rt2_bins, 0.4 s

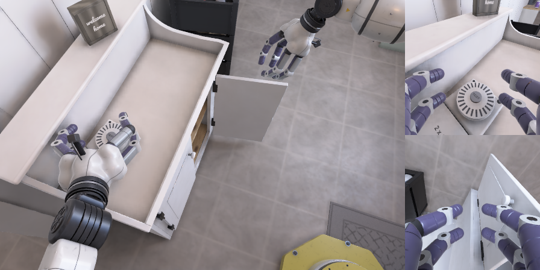R 996 -94 564, 14 38 -91, -94 33 0, 39, tips 29 -32 234, 29 32 234, -29 32 234, -29 -33 234. L 862 624 766, 86 -16 -48, -17 -99 2, 122, tips 29 74 234, 29 -74 234, -29 -74 234, -29 74 235. Camera 418 487 1432, 41 -18 -89, -42 -91 -1

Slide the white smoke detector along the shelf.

0 128 128 128 128 128 128 205 128 128 128 128 128 128 128 128 128 128 128 128 137 119 120 130 112 118 101 128 128 128 128 128 128 128 128 128 128 128 128
